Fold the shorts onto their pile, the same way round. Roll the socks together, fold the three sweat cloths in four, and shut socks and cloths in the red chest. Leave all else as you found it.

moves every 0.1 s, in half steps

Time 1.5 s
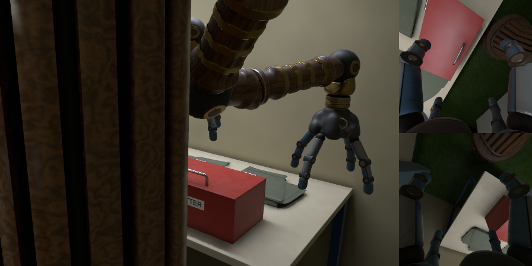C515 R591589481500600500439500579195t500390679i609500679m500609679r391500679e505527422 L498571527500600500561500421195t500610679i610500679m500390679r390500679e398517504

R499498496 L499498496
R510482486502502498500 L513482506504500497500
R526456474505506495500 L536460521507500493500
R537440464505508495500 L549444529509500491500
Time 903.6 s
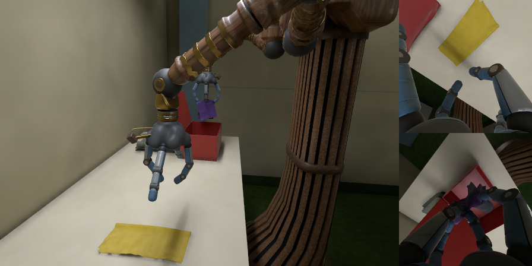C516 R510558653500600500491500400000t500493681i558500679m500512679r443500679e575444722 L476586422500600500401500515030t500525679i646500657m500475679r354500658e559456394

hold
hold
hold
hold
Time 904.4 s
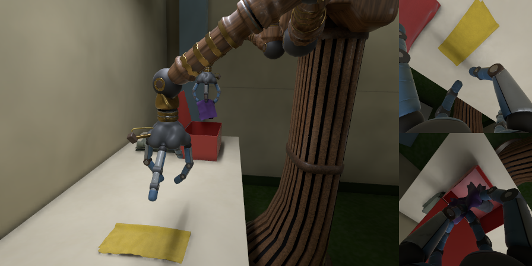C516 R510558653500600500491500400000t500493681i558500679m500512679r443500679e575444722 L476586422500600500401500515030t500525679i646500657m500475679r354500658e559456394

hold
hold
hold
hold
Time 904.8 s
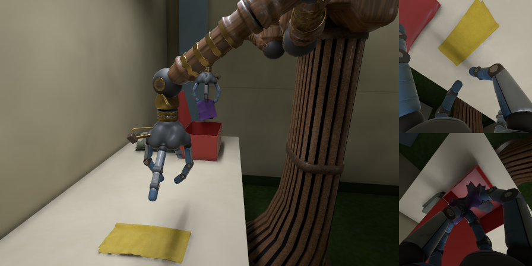C516 R510558653500600500491500400000t500493681i558500679m500512679r443500679e575444722 L476586422500600500401500515030t500525679i646500657m500475679r354500658e559456394

hold
hold
hold
hold
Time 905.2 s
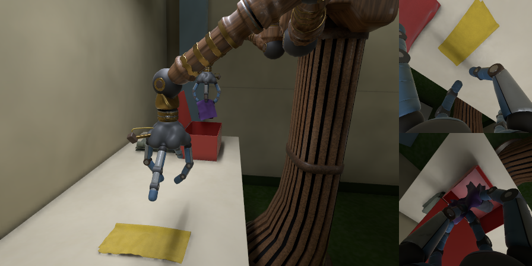C516 R510558653500600500491500400000t500493681i558500679m500512679r443500679e575444722 L476586422500600500401500515030t500525679i646500657m500475679r354500658e559456394

R503522499504502499500
R501544496511506500500
R498552495513506498500
R499550496511506498500e440526485
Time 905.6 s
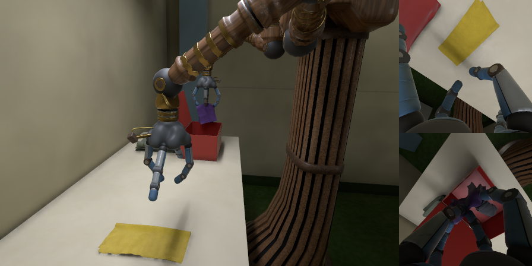C516 R509566653501600506488506401000t500493681i558500679m500512679r443500679e567448721 L477585422500600500401500515030t500525679i646500657m500475679r354500658e559456394

R501550496511506500500e444528484
R501550496513506500500e442532483
R503546499511504500500
R504540501509502499500
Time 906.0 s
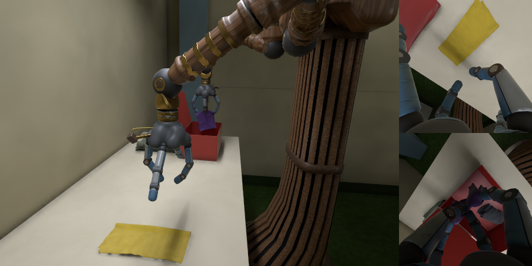C516 R509577652502599514484515402000t500493681i558500679m500512679r443500679e556454718 L476586422500600500401500515030t500525679i646500657m500475679r354500658e559456394

R505538504506500500500
R503538503506500500500
R502538505506500500500
R502538505506500500500
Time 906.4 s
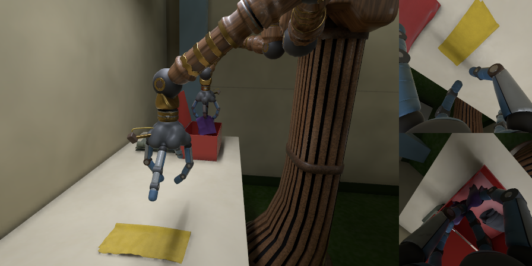C516 R509586653503598519484519403000t500493681i558500679m500512679r443500679e551461716 L477586422500600500401500515030t500525679i646500657m500475679r354500658e559456394

R503538503506500500500e471526487
R505538504507500498500
R503536503507500498500
R503534503504500499500
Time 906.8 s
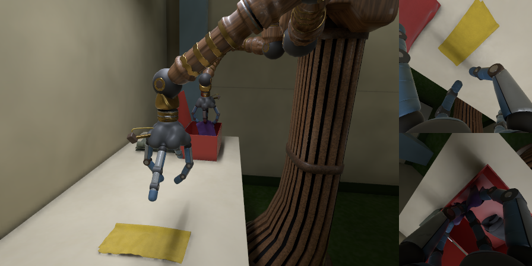C516 R510595654504597524484525404000t500493681i558500679m500512679r443500679e545467714 L476586422500600500401500515030t500525679i646500657m500475679r354500658e559456394

R503522503
R503506503502500501500
hold
hold
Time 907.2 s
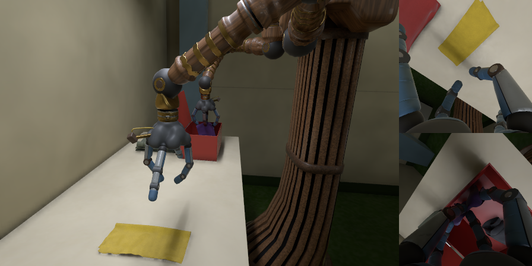C516 R510598654504597526484526405000t500493681i558500679m500512679r443500679e544470713 L477586422500600500401500515030t500525679i646500657m500475679r354500658e559456394

hold
R502500501
hold
hold
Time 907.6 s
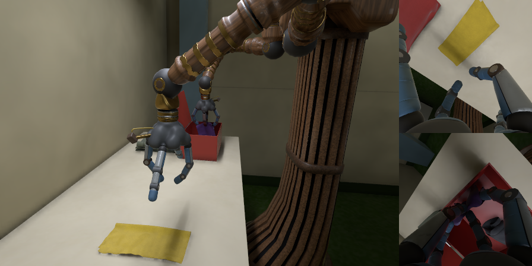C516 R510598654504597526484526405000t500493681i558500679m500512679r443500679e544470713 L476586422500600500401500515030t500525679i646500657m500475679r354500658e559456394

hold
hold
hold
R501508496
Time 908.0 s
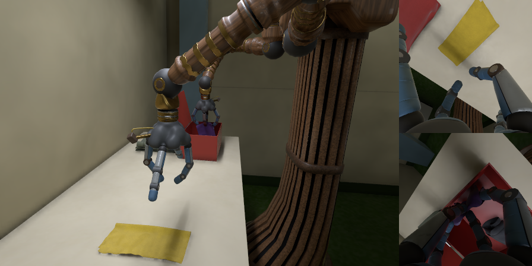C516 R510598654504597526484526405000t500493681i558500679m500512679r443500679e544470713 L476586422500600500401500515030t500525679i646500657m500475679r354500658e559456394

R501516492
R502520490
R500520489
R499518480
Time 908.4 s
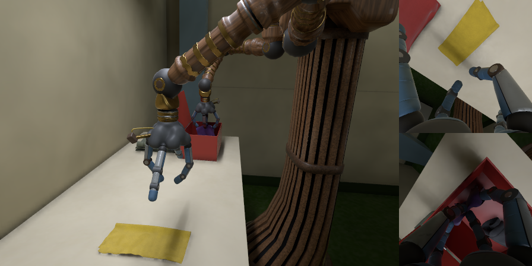C516 R509602652504597526484526405000t500493681i558500679m500512679r443500679e541474712 L476586422500600500401500515030t500525679i646500657m500475679r354500658e559456394

R497514473
R498512470
R498514470
R498516470e470520477
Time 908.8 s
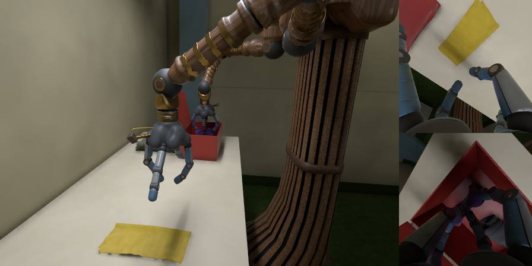C516 R509605645504597526484526405000t500493681i558500679m500512679r443500679e536480708 L476586422500600500401500515030t500525679i646500657m500475679r354500658e559456394

R498514470
R498516471
R499520474
R498522476
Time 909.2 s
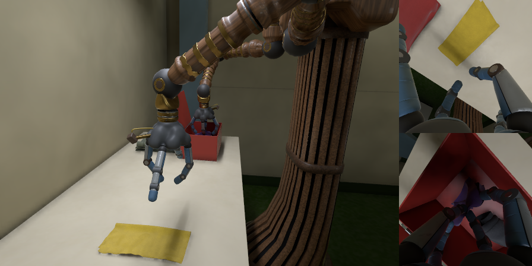C516 R508609638504597526484526405000t500493681i558500679m500512679r443500679e531484704 L476586422500600500401500515030t500525679i646500657m500475679r354500658e559456394

R498522476502498501500
R498522476
R499522474
R499522474
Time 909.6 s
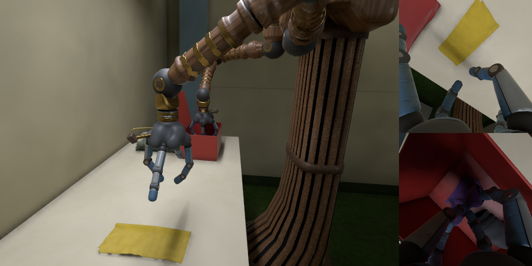C516 R507614633504596527485527405000t500493681i558500679m500512679r443500679e526490699 L476586422500600500401500515030t500525679i646500657m500475679r354500658e559456394

R498522476502500501500
R498522476
R496522475
R499522474e479522471
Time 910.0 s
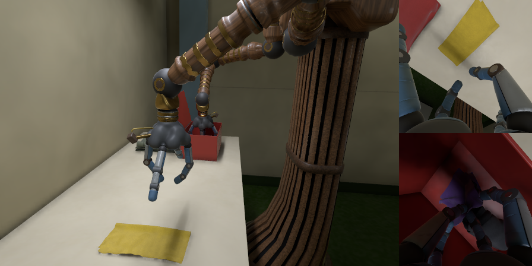C516 R506619627504596528485528405000t500493681i558500679m500512679r443500679e522496693 L476586422500600500401500515030t500525679i646500657m500475679r354500658e559456394

R499522474502500501500
R498520476
R499520478
R500512487
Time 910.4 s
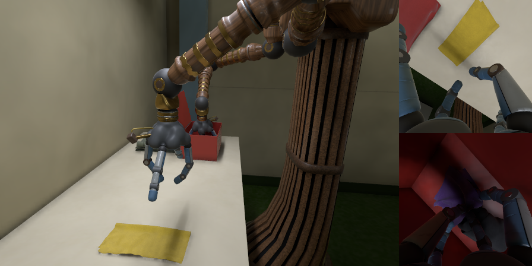C516 R505624621504596529485529406000t500493681i558500679m500512679r443500679e518501687 L476586421500600500401500515030t500525679i646500657m500475679r354500658e559456394

hold
hold
hold
hold
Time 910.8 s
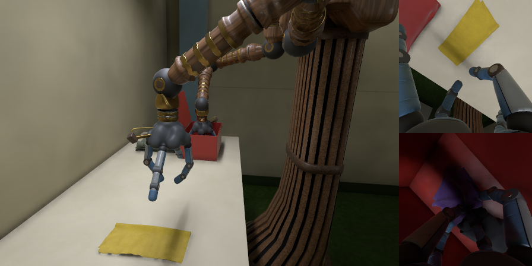C516 R505625620504596529485529405000t500493681i558500679m500512679r443500679e518502687 L476586422500600500401500515030t500525679i646500657m500475679r354500658e559456394

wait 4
Rt500503498m500492495
Rt500490503m500505501
hold
Rt500490503m500505501
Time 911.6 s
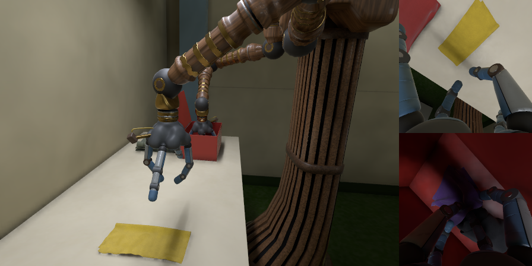C516 R505625620504596529485529405011t500484684i558500679m500515680r443500679e518502687 L476586422500600500401500515030t500525679i646500657m500475679r354500658e559456394

Rt500490502m500504500
Rt500490502
Rt500490501
Rt500492500
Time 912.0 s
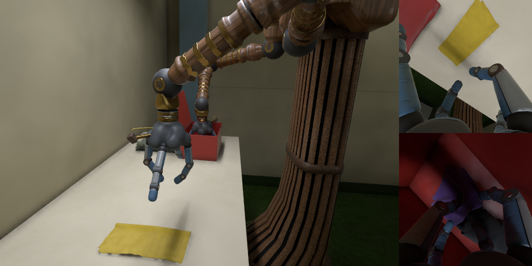C516 R505625620504596529485529405024t500473686i558500679m500517679r443500679e518502687 L476586422500600500401500515030t500525679i646500657m500475679r354500658e559456394

Rt500493500
Rt500493499
Rt500493499
Rt500493499
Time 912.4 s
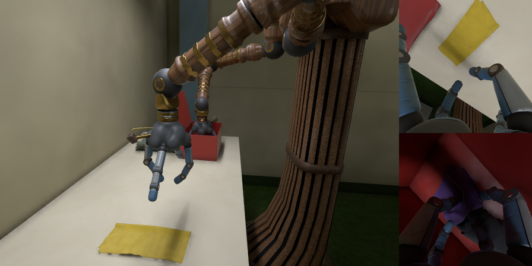C516 R505625620504596529485529405033t500465684i558500679m500517679r443500679e518502687 L476586422500600500401500515030t500525679i646500657m500475679r354500658e559456394

Rt500493498
Rt500497498
R502500501t500501497
R501502503t500505496
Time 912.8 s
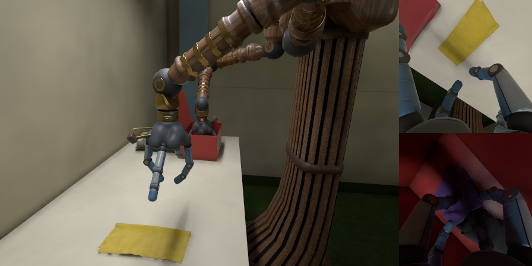C516 R505625620504596529485529405036t500462682i558500679m500517679r443500679e518502687 L476586422500600500401500515030t500525679i646500657m500475679r354500658e559456394

hold
hold
hold
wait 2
R503492499
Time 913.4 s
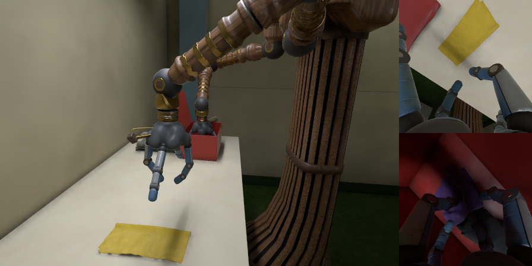C516 R505625620504596529485529405032t500465679i558500679m500517679r443500679e518502687 L476586422500600500401500515030t500525679i646500657m500475679r354500658e559456394

R501484498
R501482498
R501482498
R501476498498500499500
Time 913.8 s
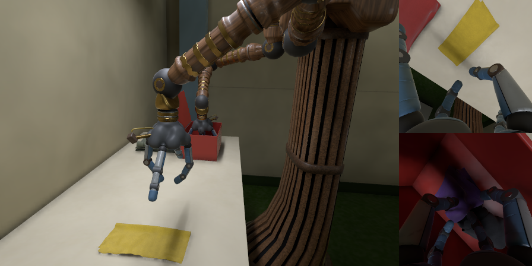C516 R505621620504596528485529405032t500465679i558500679m500517679r443500679e518500687 L476586422500600500401500515030t500525679i646500657m500475679r354500658e559456394

R502470501496500499500
R504468501496500501500
R502468501496502501500
R499468502496502501500e503474510
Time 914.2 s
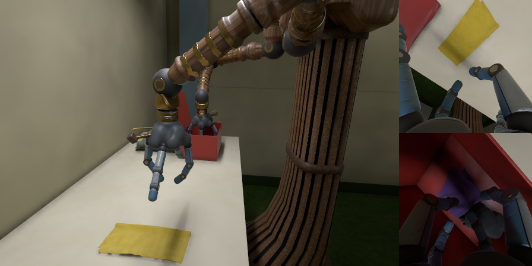C516 R505614619504597525484526405032t500465679i558500679m500517679r443500679e519496691 L477586422500600500401500515030t500525679i646500657m500475679r354500658e559456394

R501470503496500501500e504478508
R502482501e502488505
R502494501
hold
hold
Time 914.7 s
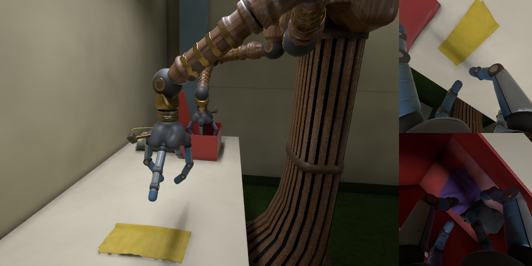C516 R505611619504597524484524404032t500465679i558500679m500517679r443500679e520492692 L476586422500600500401500515030t500525679i646500657m500475679r354500658e559456394

R504474506495500502500 L496500499t500506500m500494500
R505450508490500503500 L489502494t500511500m500489500
R507442511489500502500 L488502491
R507444511489500500500 L488502491
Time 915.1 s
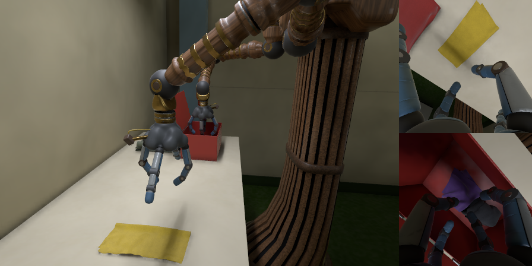C516 R505602620502598518484518403032t500465679i558500679m500517679r443500679e525487698 L474586420500600500401500515048t500534679i646500657m500467678r354500658e558457394

R507444511489500500500 L486504491500502500500
R507444509489500502500e535458534 L486504493
R507444509489500502500 L488504493
R505444515489498500500 L488504491
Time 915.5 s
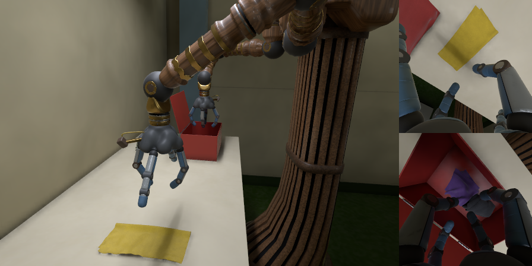C516 R506590622501599510484510402032t500465679i558500679m500517679r443500679e533477706 L471588418500600500401500516052t500536679i646500657m500464679r354500658e555459395

R509446535489494500500 L487506489
R515446559492490499500 L483510489
R518448568494488500500 L483512489
R515448569494486500500 L483512489
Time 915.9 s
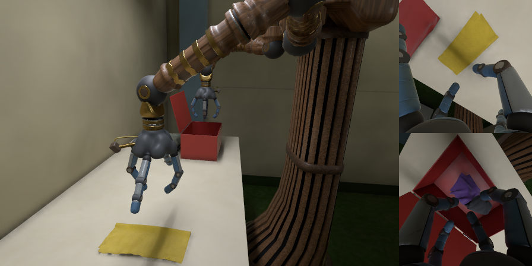C516 R508578632500600504491504400032t500465679i558500679m500517679r443500679e549467716 L467590415500600500401500516052t500536679i646500657m500464679r354500658e553463395

R514448569494486500500e586444533 L483512489
R515450569494486500500e588446527 L483512489
R515466576496490501500e589462526 L488510491
R515482582500494500500 L493508495
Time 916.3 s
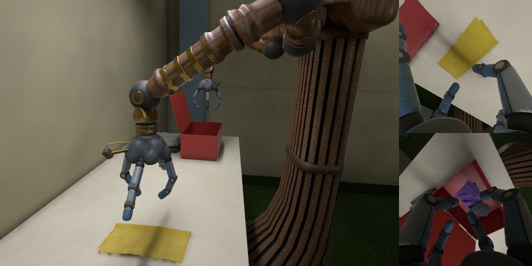C516 R511568647500600500501500400032t500465679i558500679m500517679r443500679e570456724 L463593413500600500401500516052t500536679i646500657m500464679r354500658e550467396

R514492586500494500500 L494508500
R514492586500494500500 L494506500
R514490586500494500500e564482506 L494506498
R514490584500494500500e562482505 L494508498
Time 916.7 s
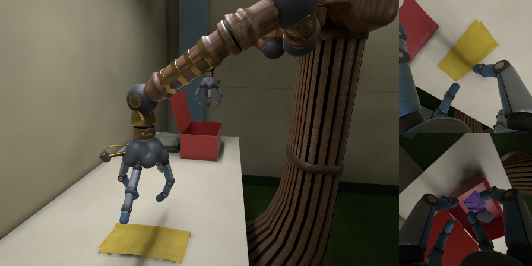C516 R514566666500600499506499400032t500465679i558500679m500517679r443500679e588452727 L461595412500600500401500516052t500536679i646500657m500464679r354500658e548469396

R514490584502494501500e560488505 L494508498
R514490584502494501500e555488501 L494508498
R514490584500494500500e549490499 L494508498
R515490582500494500500 L494506498
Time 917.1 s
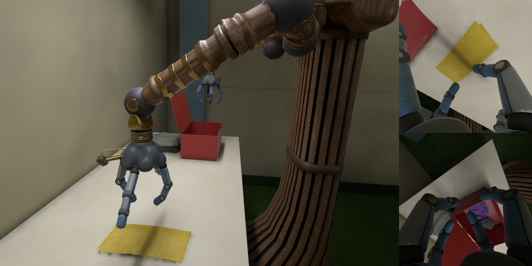C516 R517564684500600499511499401032t500465679i558500679m500517679r443500679e602449727 L460598411500600500401500516052t500536679i646500657m500464679r354500658e547471397

R514490584502494501500 L495506496
R514490584503494499500 L496508499
R515490582502494501500e531498496 L496508499
R515490576500494500500e529494496 L494508498
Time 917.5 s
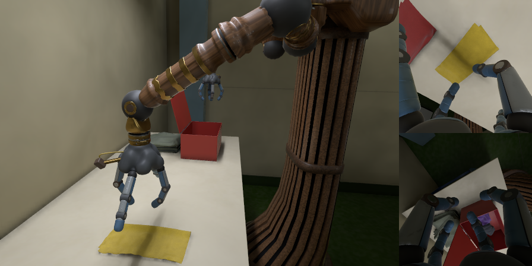C516 R519562703500600500516500401032t500465679i558500679m500517679r443500679e612449727 L458600411500600500401500516052t500536679i646500657m500464679r354500658e545473398

R510494548
L501500498
R502498501
hold
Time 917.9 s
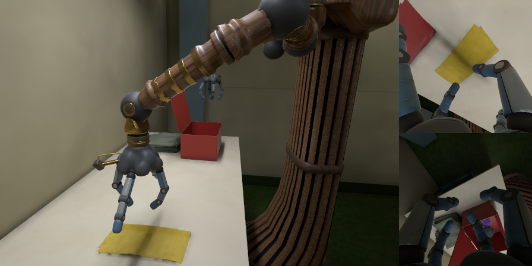C516 R520561709500600499517499402032t500465679i558500679m500517679r443500679e615449727 L457600411500600500401500516052t500536679i646500657m500464679r354500658e545474398

hold
hold
R503500499
L503498499
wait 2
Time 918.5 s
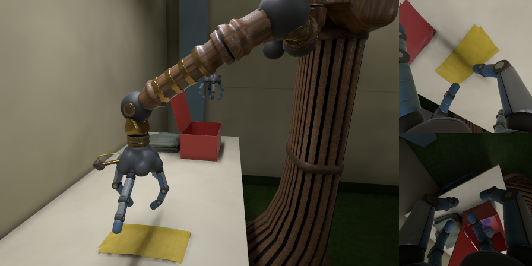C516 R520561709500600500517500402032t500465679i558500679m500517679r443500679e615448727 L457600410500600500401500516052t500536679i646500657m500464679r354500658e545474398

hold
L504524501
L504546501
L504556501500498500500
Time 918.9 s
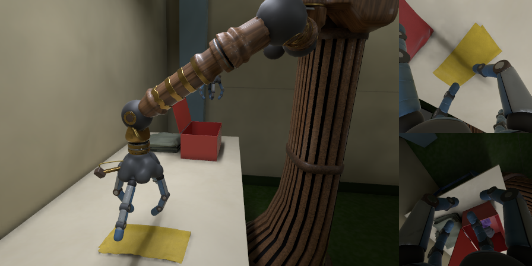C516 R520561709500600500517500401032t500465679i558500679m500517679r443500679e615448727 L458607410500600500401500516052t500536679i646500657m500464679r354500658e544477398

L504554501
L506552502
L506552502
L506552502
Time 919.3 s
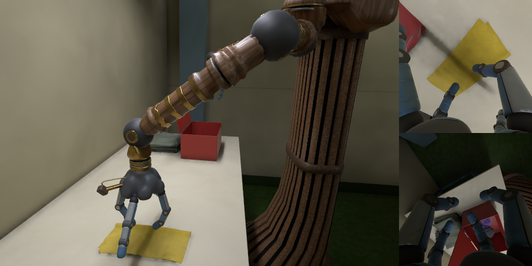C516 R520561709500600500517500402032t500465679i558500679m500517679r443500679e615448727 L458620411500600500401500515052t500536679i646500657m500464679r354500658e542486400

L504550501
L504538499
L503524499
L502516501500498500500
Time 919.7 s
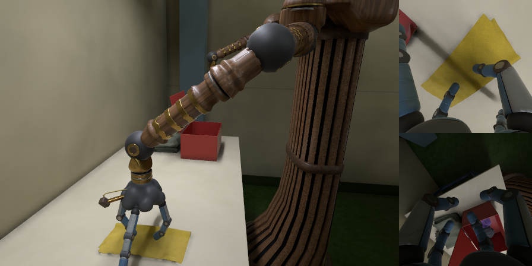C516 R520561709500600500517500402032t500465679i558500679m500517679r443500679e615448727 L459628411500600500401500515052t500536679i646500657m500464679r354500658e541492401

L501514503
L502514501
L502514501
L502510501
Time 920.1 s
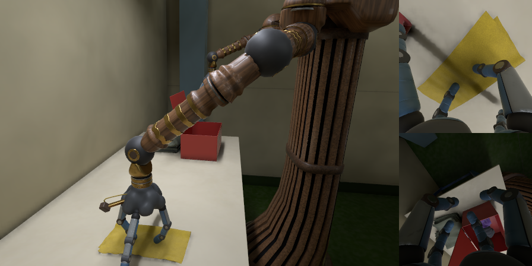C516 R520561709500600500517500402032t500465679i558500679m500517679r443500679e615448727 L459631411500600500401500515051t500535678i646500657m500464679r354500658e540495402

hold
hold
Lt500496501m500504501
hold
Lm500504500
